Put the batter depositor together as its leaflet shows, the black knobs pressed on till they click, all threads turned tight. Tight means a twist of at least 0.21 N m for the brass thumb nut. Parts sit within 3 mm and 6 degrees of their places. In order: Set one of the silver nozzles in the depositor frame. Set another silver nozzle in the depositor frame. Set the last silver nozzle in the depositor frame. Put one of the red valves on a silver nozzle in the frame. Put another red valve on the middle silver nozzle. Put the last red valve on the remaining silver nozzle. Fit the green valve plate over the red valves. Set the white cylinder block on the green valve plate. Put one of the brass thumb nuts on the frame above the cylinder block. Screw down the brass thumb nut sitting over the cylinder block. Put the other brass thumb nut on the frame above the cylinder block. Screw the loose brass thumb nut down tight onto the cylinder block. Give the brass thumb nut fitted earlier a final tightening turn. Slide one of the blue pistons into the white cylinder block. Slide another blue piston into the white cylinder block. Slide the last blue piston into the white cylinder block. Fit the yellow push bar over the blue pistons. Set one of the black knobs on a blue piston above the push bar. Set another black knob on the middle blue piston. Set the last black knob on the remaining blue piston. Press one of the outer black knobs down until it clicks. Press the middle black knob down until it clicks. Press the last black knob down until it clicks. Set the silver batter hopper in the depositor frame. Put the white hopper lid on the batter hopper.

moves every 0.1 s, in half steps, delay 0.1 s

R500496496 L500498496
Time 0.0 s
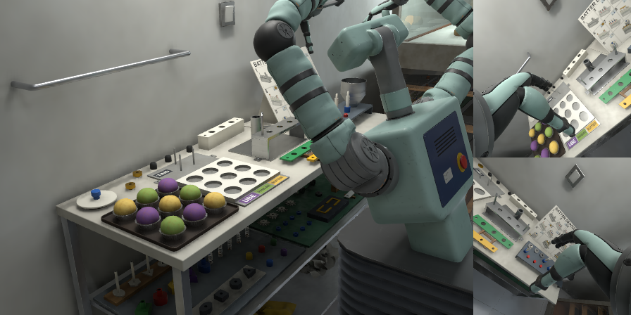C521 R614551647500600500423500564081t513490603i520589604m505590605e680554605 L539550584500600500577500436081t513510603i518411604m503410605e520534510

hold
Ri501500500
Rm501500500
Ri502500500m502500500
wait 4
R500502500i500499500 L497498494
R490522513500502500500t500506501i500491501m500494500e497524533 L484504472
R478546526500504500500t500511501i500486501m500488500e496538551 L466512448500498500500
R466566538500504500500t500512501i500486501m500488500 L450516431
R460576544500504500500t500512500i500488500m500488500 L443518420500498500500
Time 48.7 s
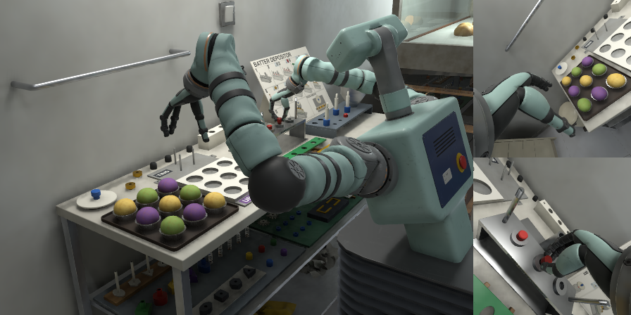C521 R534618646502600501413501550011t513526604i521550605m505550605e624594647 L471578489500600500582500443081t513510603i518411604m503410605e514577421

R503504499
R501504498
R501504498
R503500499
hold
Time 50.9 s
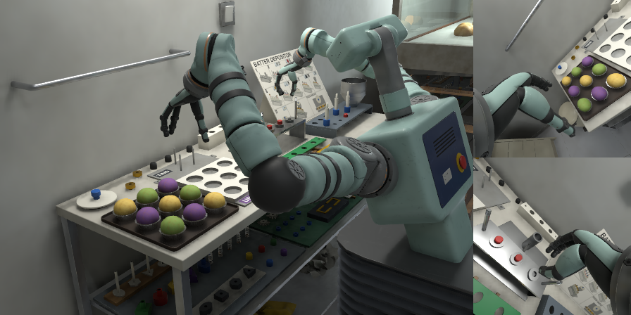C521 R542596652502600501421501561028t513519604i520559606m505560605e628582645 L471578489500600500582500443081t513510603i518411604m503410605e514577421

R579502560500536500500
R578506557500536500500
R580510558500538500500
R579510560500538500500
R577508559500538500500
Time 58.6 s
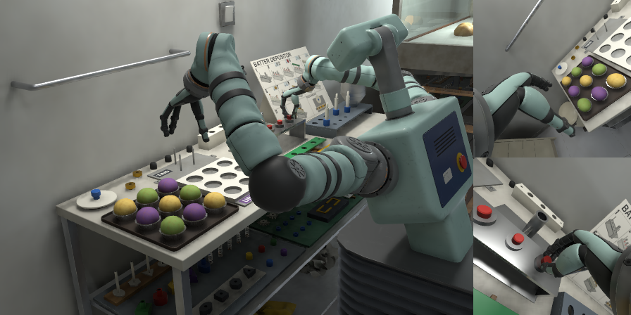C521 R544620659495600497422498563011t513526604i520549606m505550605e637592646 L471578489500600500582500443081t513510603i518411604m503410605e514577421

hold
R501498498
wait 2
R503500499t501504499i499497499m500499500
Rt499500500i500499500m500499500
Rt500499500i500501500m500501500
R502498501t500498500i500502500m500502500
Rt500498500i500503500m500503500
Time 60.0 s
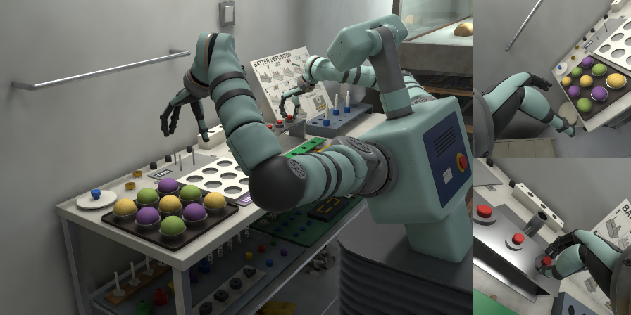C521 R544619659495600497422498563030t512518605i521561605m505559605e637592646 L471578489500600499582500443081t513510603i518411604m503410605e514577421

R516460465501500498500t501493500i499505501
R525474438i500501500
R531494423502498497500m500501500
R537514417502498497500
R535536421502498497500
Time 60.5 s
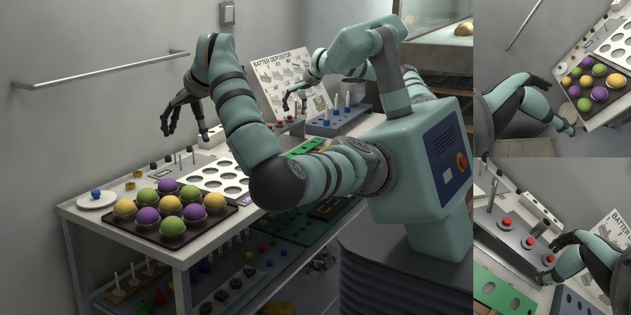C521 R548613648497600498422499563054t513506605i520573605m505573605e640587645 L471578489500600500582500443081t513510603i518411604m503410605e514577421

R529552431502496497500
R521566448500498496500
R516574465
R509566480499498497500
R505552491
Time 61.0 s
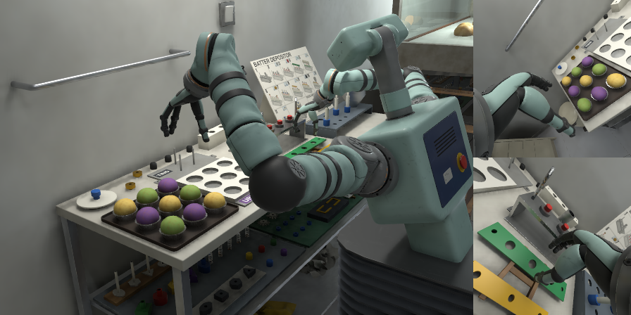C521 R555628631499600500421499562054t513506605i520573605m505573605e644589645 L471578489500600500582500443081t513510603i518411604m503410605e514577421

R504528498
R504508498
hold
hold
hold
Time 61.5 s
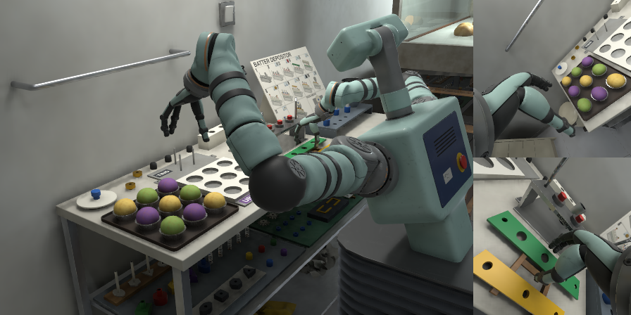C521 R556636630500600500421500561054t513506605i520573605m505573605e644592645 L471578489500600500582500443081t513510603i518411604m503410605e514577421

R493506508
R486514513501500503500
R490520508
R498518503
R500510500500500500500
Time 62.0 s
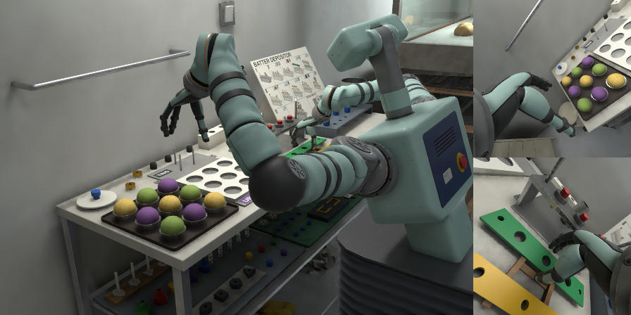C521 R553640632499600500421499561054t513506605i520573605m505573605e642595646 L471578489500600499582500443081t513510603i518411604m503410605e514577421

hold
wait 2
Rt500504500i500494500m500495500
hold
Rm500495500
Rt499504500i500495500m500495500
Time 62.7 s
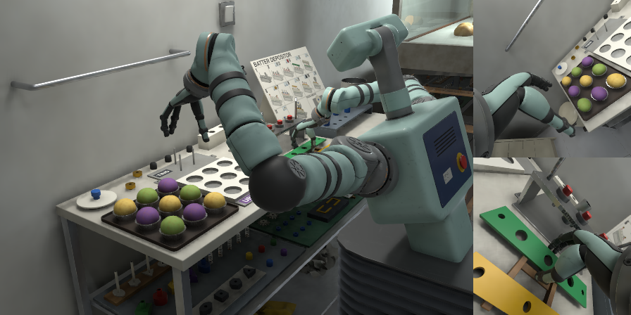C521 R553641632500600500421500561049t513508605i520569605m505569605e642596646 L471578489500600500582500443081t513510603i518411604m503410605e514577421

Rt499504500i500495500m500495500
Ri500495500m500495500
Rt500499500i500500501m501500500
Rt501508499i500498500m500497499
Rt501516497i499494499m500494498
Rt502522496i499490498m499491498
R504486498
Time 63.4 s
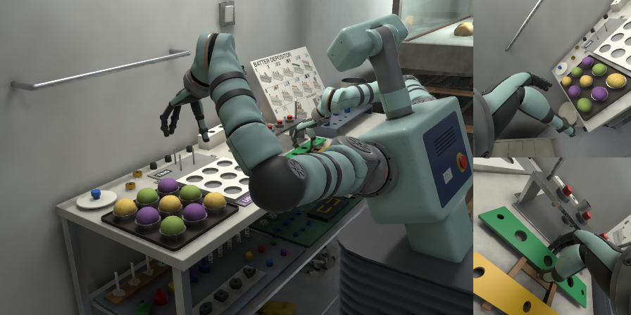C521 R553641632500600500421500561040t513512604i520564606m505565605e642596646 L471578489500600500582500443081t513510603i518411604m503410605e514577421

R507466495t501521496i499488498m500488497
R511444493
R512426491
R507414495
R500406500
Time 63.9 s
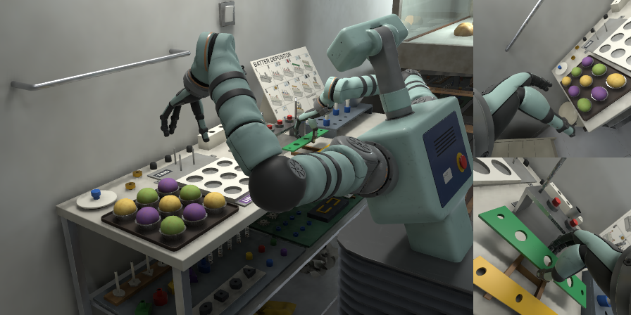C521 R555630631499600500421499561039t513512604i520563605m506564605e643590645 L471578489500600500582500443081t513510603i518411604m503410605e514577421

R485404510
R468414523
R452426534
R441436542
R439448545
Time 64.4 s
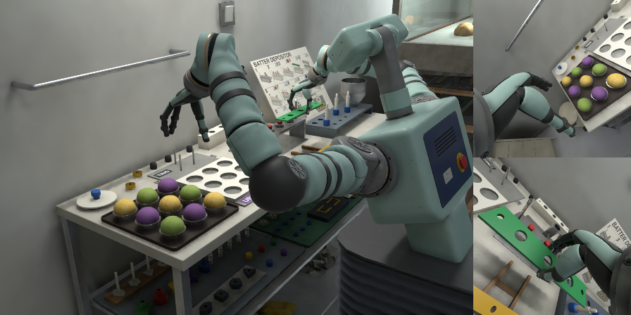C521 R548606636500600500421500561039t513512605i520563605m506564605e635583645 L471578489500600499582500443081t513510603i518411604m503410605e514577421

R443460543
R455484534
R472512521
R487520511
R498510503
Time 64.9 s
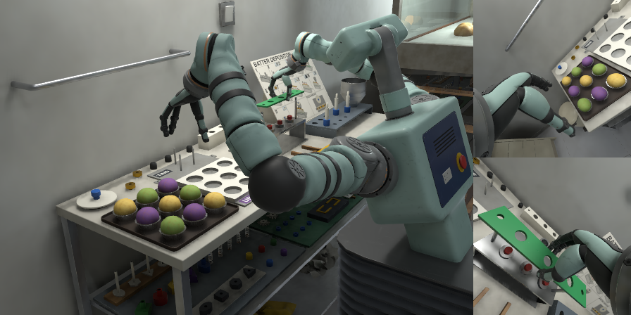C521 R534600645500600500421500561039t513512605i520563605m506564605e621584645 L471578489500600500582500443081t513510603i518411604m503410605e514577421

hold
hold
hold
hold
R503498499502502501500
R503502499t503522496m499489497
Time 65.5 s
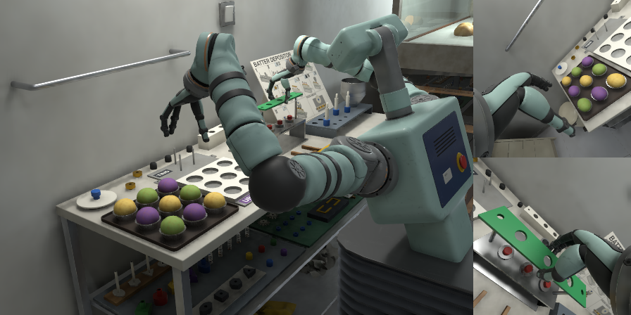C521 R533602646500600500421500561039t513512605i520563605m506564605e621585645 L471578489500600500582500443081t513510603i518411604m503410605e514577421

R503504499502502501500
R503506499
R503506499
R503506499
R503506499
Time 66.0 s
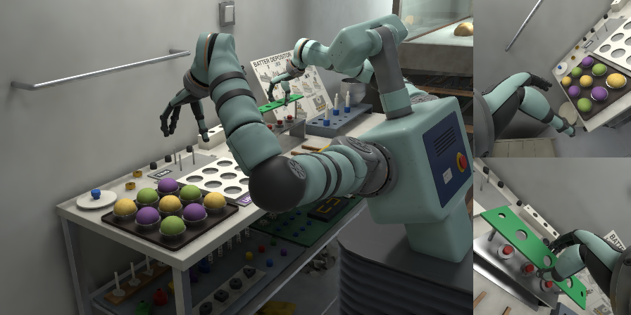C521 R533604646499600501422498562039t514512605i520563605m505563605e621586645 L471578489500600500582500443081t513510603i518411604m503410605e514577421

R503496499
hold
Rt500522495
hold
hold
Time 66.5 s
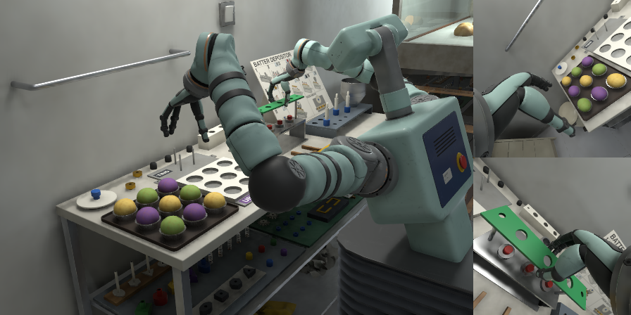C521 R533604646499600501422498562039t514512605i520563605m505563605e621586646 L471578489500600500582500443081t513510603i518411604m503410605e514577421

hold
hold
R503496499500498500500
R502494501500494500500
R502496501500494500500
